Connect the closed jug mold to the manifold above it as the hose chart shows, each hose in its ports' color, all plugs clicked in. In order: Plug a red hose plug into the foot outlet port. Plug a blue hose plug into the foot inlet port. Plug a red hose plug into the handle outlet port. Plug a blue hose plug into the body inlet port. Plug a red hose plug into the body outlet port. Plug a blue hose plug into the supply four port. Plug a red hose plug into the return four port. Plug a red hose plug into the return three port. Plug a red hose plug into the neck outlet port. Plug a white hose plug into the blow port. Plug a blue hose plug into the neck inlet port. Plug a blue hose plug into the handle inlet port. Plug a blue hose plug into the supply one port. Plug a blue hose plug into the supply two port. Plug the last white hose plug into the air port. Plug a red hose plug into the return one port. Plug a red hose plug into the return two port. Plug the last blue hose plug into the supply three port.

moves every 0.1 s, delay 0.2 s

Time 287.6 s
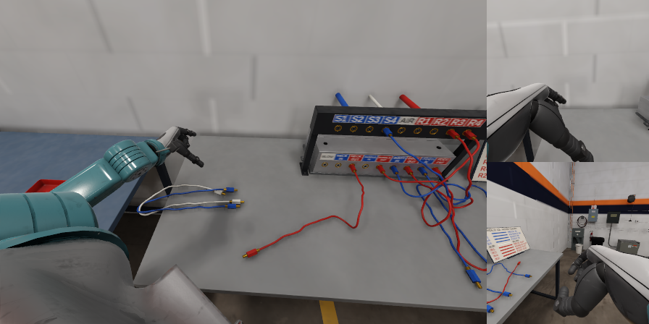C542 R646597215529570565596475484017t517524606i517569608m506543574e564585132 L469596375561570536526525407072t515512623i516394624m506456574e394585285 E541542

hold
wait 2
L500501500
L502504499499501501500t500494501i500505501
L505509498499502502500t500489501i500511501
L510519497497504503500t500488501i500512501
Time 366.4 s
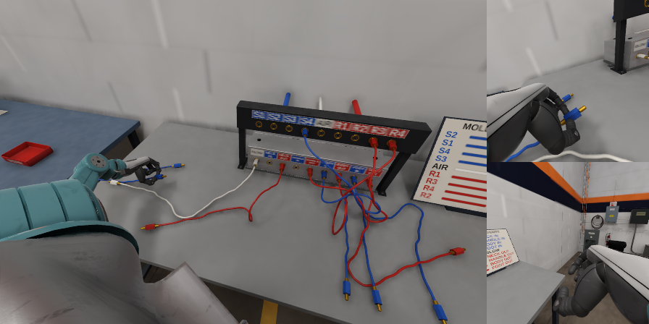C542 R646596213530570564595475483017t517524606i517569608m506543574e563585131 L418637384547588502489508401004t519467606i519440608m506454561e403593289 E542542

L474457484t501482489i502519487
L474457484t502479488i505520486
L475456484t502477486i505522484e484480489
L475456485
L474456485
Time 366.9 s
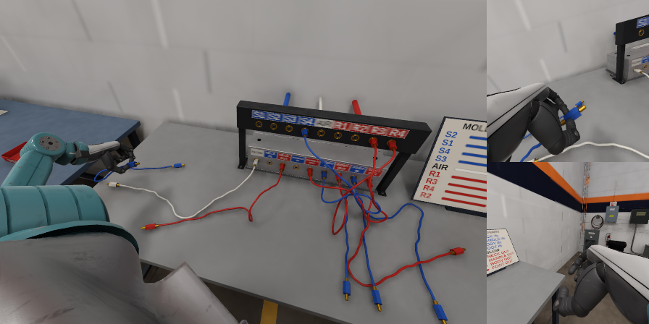C542 R646596213530570564595475483017t517524606i517569608m506543574e563585131 L404614375547588502489508401004t519466606i518440608m506455562e393584282 E542542

L474457484
L476459485
L478461486
L481467488
L485475491
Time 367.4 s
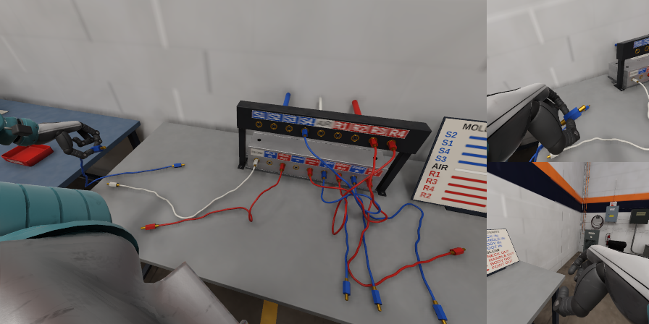C542 R646597213530570564595475483017t517524606i517569608m506543574e563585131 L391591367547588502489508401004t519466606i518440608m506455562e387574280 E542542

L490483494t502479486i505521484e499497504
L494489496t501483490i504518488m500500499e501501505
Lt501487493i503515491m500499498e501501502
L499499500t500491495i502511493
Lm501500500
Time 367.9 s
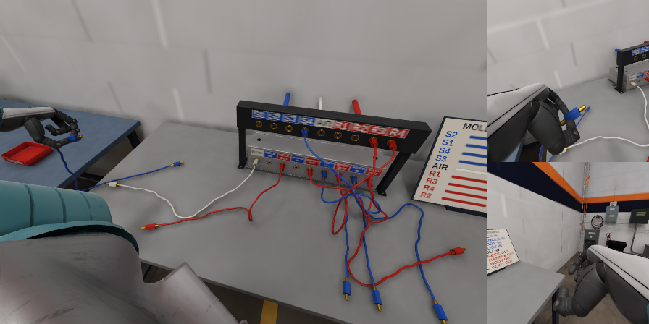C542 R646596213530570564595475483017t517524606i517569608m506543574e563585131 L386582364547588502489508401004t519466606i518440608m506454561e386571281 E542542

Lm500501501
hold
B503496500
B508490500
B513483500
B518477500
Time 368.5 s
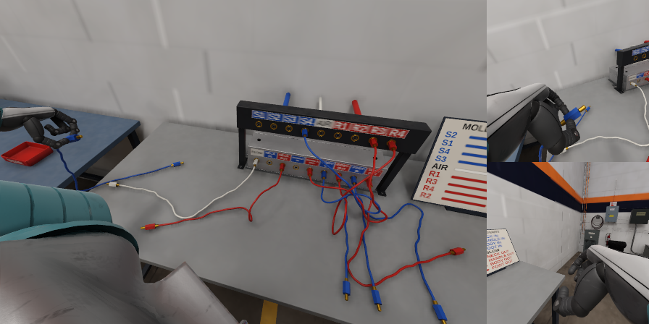C542 R646596213530570564595475483017t517524606i517569608m506543574e564585131 L386583364547588502489508401004t519467606i518440608m506455562e387571281 E542542

B524470501
B528465501
B532460501
B535455500
B538452500
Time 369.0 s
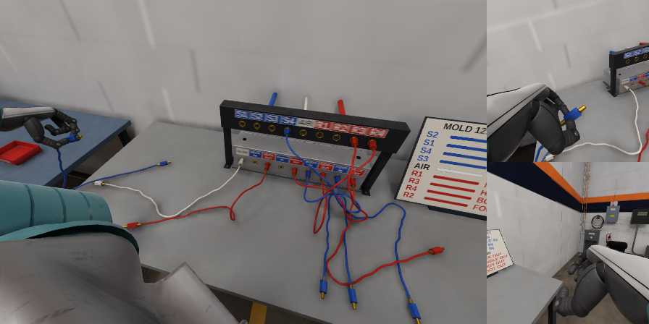C542 R646596213530570564595475483017t517524606i517569608m506543574e563585131 L386583364547588502489508401004t519467606i518440608m506455562e387571281 E542542

B540450501
B541448501
B542447501
B542447501
B542447501
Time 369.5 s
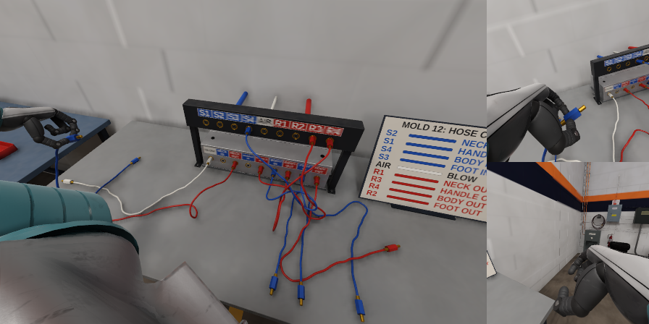C542 R646596213530570564595475483017t517524606i517569608m506543574e563585131 L386583364547588502489508401004t519467606i518440608m506455562e387571281 E542542

B540449501
B538452501
B535455501
B532459501
B528465500
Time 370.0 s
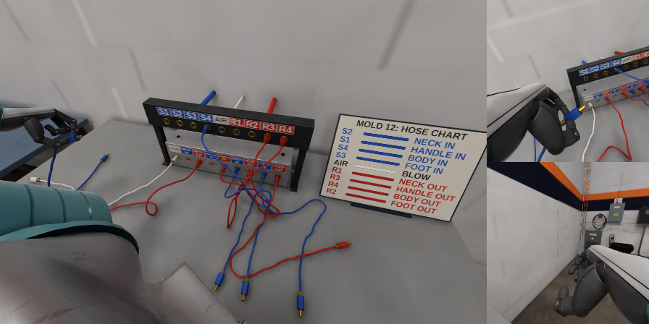C542 R646597213530571564595475483017t517524606i517569608m506543574e566585131 L385582364547588502489508401004t519467606i518440608m506455562e389571281 E542542

B524470500
B519476500
B514483501
B509489501
hold
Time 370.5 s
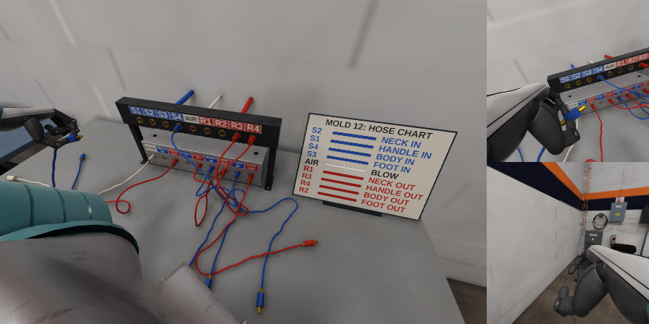C542 R645597213530571564595475483017t517524606i517569608m506543574e563585131 L385582364547588502489508401004t519467606i518440608m506455562e387571281 E542542

hold
hold
hold
hold
L501500499500499500500
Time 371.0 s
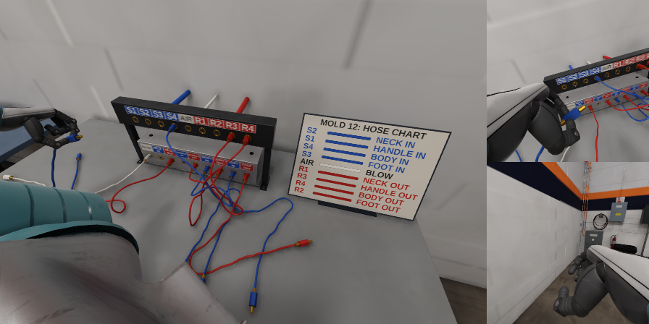C542 R646596213530570564595475483017t517524606i517569608m506543574e563585131 L386583364547588502489508401004t519467606i518440608m506455562e387571281 E542542

L500502499500497501500
L501504498500494501500
L502506497499491502500
L503509495499487503500
L504511494499485503500
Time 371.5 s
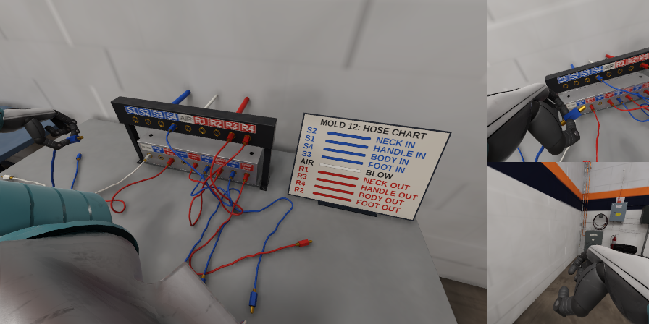C542 R646596213530570564595475483017t517524606i517569608m506543574e563585131 L386584364545589505497507400004t519467606i518440608m506455562e387573278 E542542

L504513493499483503500t499490495i503513492m500500501
L504513493499482503500t499487493i503515490
L505513493499482504500t500484491i503517488
L505514494499482504500t501482489i501519486
L505514494499482504500t502480488i502521485
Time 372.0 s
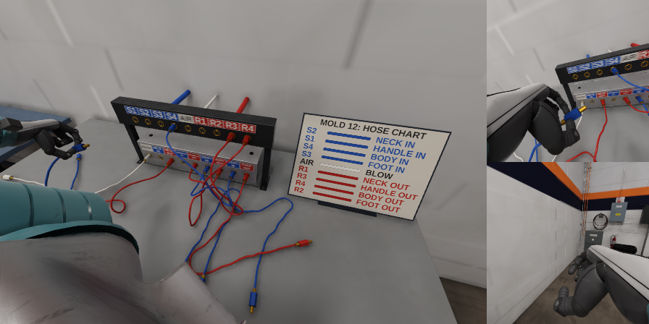C542 R646596213530570564595475483017t517524606i517569608m506543574e563585131 L388590361537592515525506403004t518467606i521441608m506455562e390580266 E542542

L505513494499482503500t503478486i504522483
L505513493499482503500
L505514493499482504500
L505514494499482504500
L505514494499482504500
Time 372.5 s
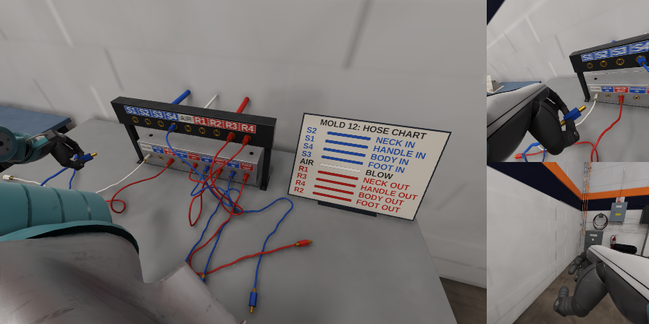C542 R646596213530570564595475483017t517524606i517569608m506543574e563585131 L390598358524594524555507417004t518467606i518441608m506455563e395585259 E542542

L505513494499481504500
L505513494499481503500t502480488i505521485
L505513495499482503500t501483491i504518488m500500499
L505514495498482504500t500487493i503514490e507510508
L505515496498482504500t500491496i503511493e507509510
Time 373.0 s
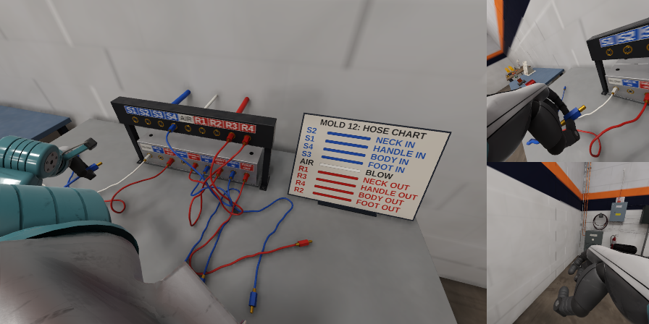C542 R646596213530571564595475483017t517524606i517569608m506543574e563585131 L392606354507596529581511443004t518467606i518441608m506455562e401593260 E542542

L505515499499483503500e508510513
L506516505499486503500t500491495i500511493m500500501
L508518512499489503500
L509521521499492502500
L510523527499495501500
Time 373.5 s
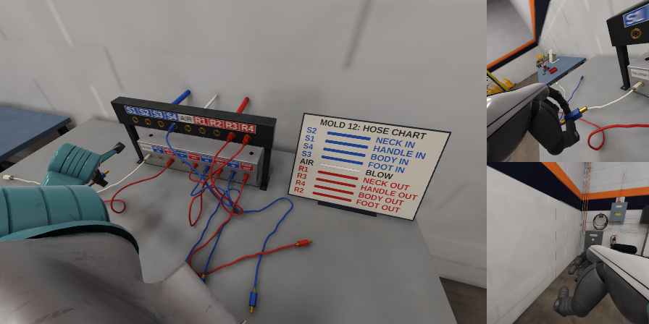C542 R646596213530570564595475483017t517524606i517569608m506543574e563585131 L394613355495596527593515466004t518467607i519441608m506455562e405598268 E542542

L510525533t501489494i503512492
L511526538t501486493i503514491e508504532
L511526539t501484491i503516489e509502533
L511526539t502481489i502518487e513502533
L512526539t502479487i503520485e515502532
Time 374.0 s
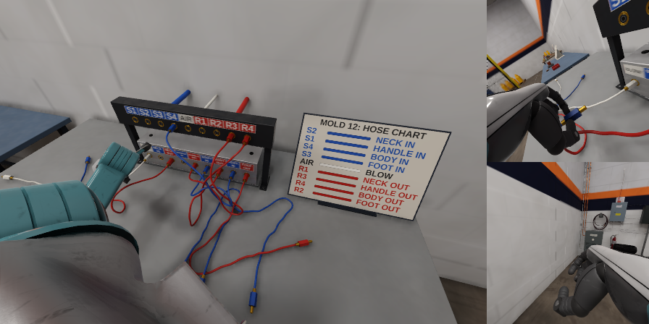C542 R646596213530571564595475483017t517524606i517569608m506543574e563585131 L400628373491596525595516472004t518467606i520441608m506455563e410601284 E542542

L511525538t503477486i505522484e516501532
L510523535e516499530
L509520531
L508516525
L506512519
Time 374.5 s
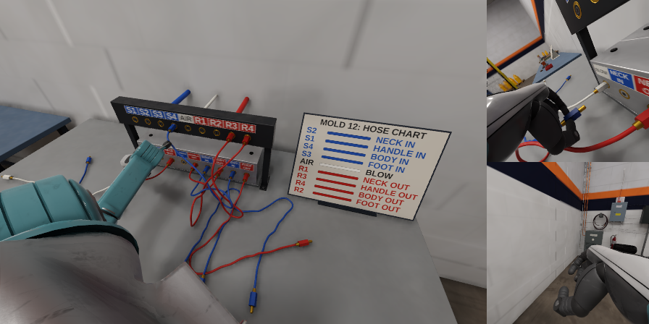C542 R646596213530570564595475483017t517524606i517569608m506543574e563585131 L405639391491596526594516471004t518467607i518441608m506455563e419601300 E542542

L503508512
L502504507
L501502504
Lt502478486i505520485
Lt502482489i504517488m500500499
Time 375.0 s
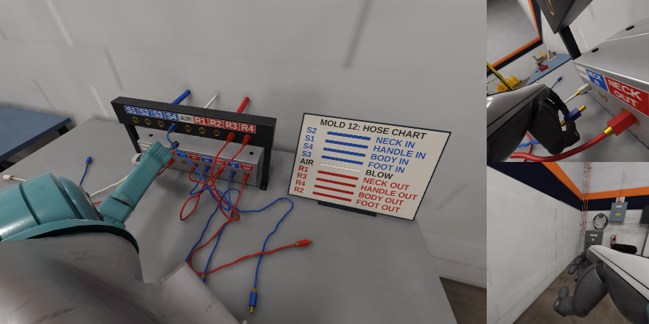C542 R646596213530570564595475483017t517524606i517569608m506543574e563585131 L408644398492596527594516470004t518467607i518441608m506455563e423600306 E542542

Lt501486492i503514491m500499498
Lt500490495i502511494
Lm501500500
Lm500501501
L501499503499500500500
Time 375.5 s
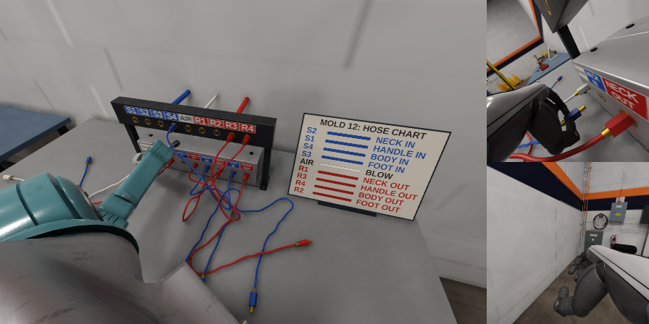C542 R646596213530570564595475483017t517524606i517569608m506543574e563585131 L408644398492596526594516471005t518467607i518441608m507454561e423600306 E542542

L502499507
L503500512497502501500
L505500516496503501500
L504499515497502501500
L503500510498501501500
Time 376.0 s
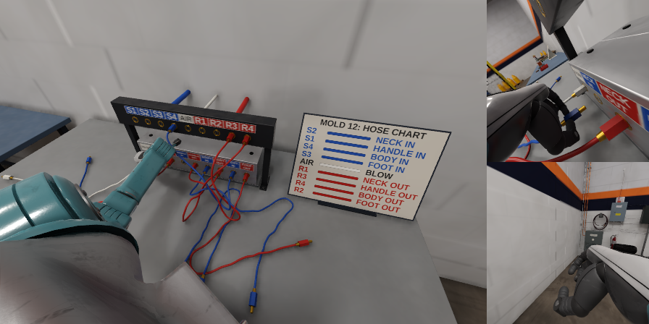C542 R646596213530570564595475483017t517524606i517569608m506543574e563585131 L409644402491597523594516469004t518467607i518441608m506455562e426598312 E542542

L502499506
L501499504
hold
hold
hold
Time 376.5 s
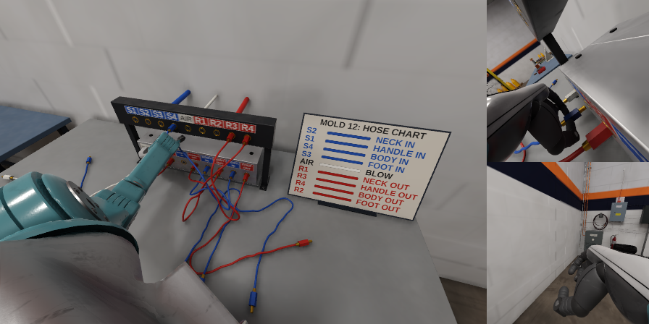C542 R646596213530570564595475483017t517524606i517569608m506543574e563585131 L410644406490597521593516467004t518467607i518441608m506455562e428597315 E542542

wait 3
L499501501
hold
hold
L500500500
hold
hold
L501500501
L501500503
L501500504
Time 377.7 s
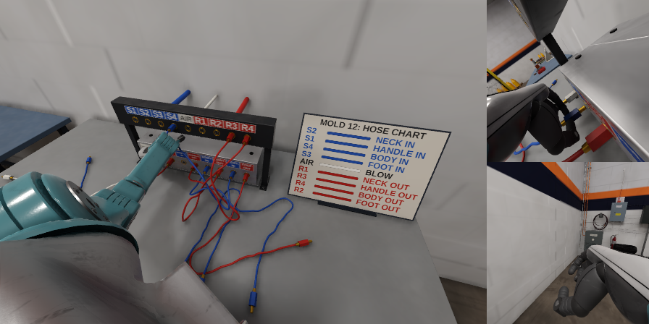C542 R646596213530570564595475483017t517524606i517569608m506543574e563585131 L410644406490597521593516467004t518467607i518441608m506455562e428597315 E542542

L501499504
L502499503
L500500503
L499501503
L500501503
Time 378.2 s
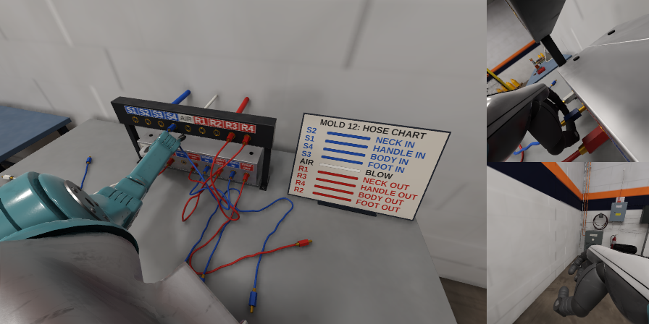C542 R646596213530570564595475483017t517524606i517569608m506543574e563585131 L411644408490597521593516468004t518467607i518441608m506455562e429596317 E542542

L501500502
hold
Lt501487493i503513492m500500501
Lt502485491i504515490
Lt502482490i503517488
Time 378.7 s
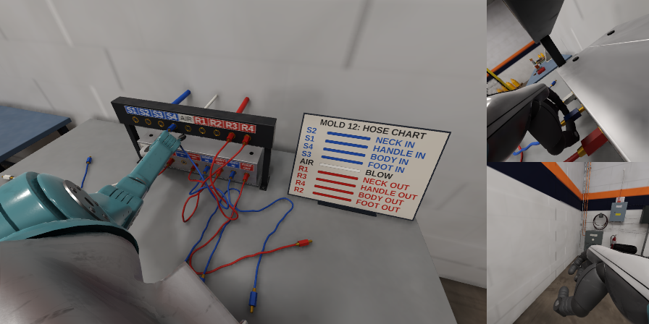C542 R646596213530570564595475483017t517524606i517569608m506543574e563585131 L411644408490597521593516468004t518467607i518441608m506455562e429596317 E542542

Lt502480488i503519486
Lt503478486i505521484
L500500502t503477485i505522483
L502499504501499500500
L503498506502498499500
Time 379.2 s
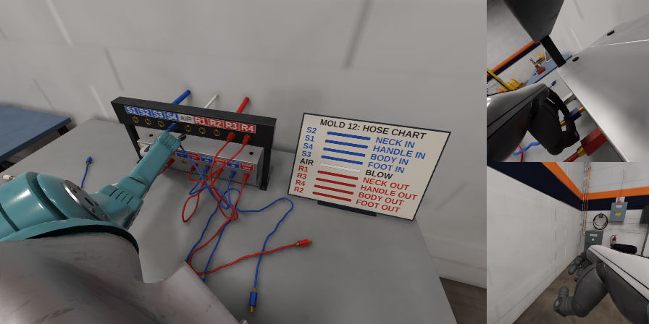C542 R646596213530570564595475483017t517524606i517569608m506543574e563585131 L411644408490597521593516468004t518467607i518441608m506455563e429596317 E542542

L504498507503498499500
L503498508503499499500
L502498507
hold
L502498505501500500500
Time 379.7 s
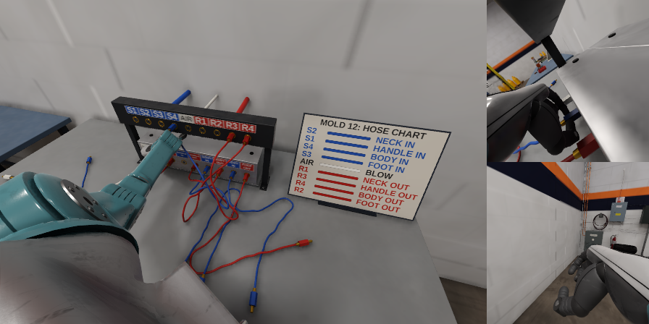C542 R646596214530570564595475483017t517524606i517569608m506543574e563585131 L411644410491597523594516471004t517467607i518441608m506455563e431595319 E542542

hold
hold
L503499506502499503500
L504499508503499504500
L505499509501499498500
L505499510499499493500
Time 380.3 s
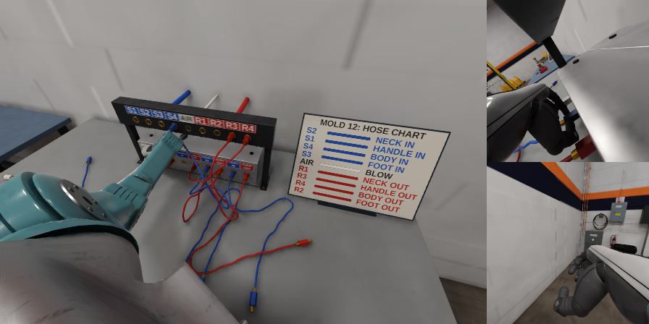C542 R646596214530570564595475483017t517524606i517569608m506543574e563585132 L412644411488596525594519473004t516467607i518440608m506455563e432596319 E542542

L504499511500499499500
L505499511503499506500
L505499511502499501500
L504499511500500492500
L503499508504501494500
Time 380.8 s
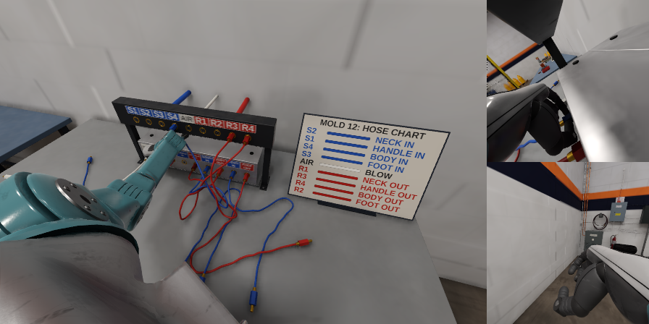C542 R646596214530570564595475483017t517524606i517569608m506543574e563585132 L412644412488596525595518475004t515466607i518440608m506455563e435595322 E542542

L503498506511503499500
L503499505515504498500
L503499504514504497500
L504498504510502497500
hold
